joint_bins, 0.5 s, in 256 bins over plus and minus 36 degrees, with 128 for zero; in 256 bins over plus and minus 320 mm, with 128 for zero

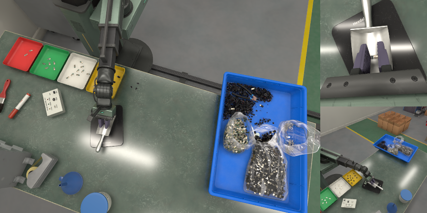R joints 70 84 80 -10 -48 -165, 261 -653 58, 10 -67 -74, -99 -15 0, 18. Torso joints 472. Base. Camera 590 -737 992, -11 27 -96, 93 36 -1

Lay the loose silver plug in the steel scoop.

129 129 129 131 124 127 89 128 128 128 128
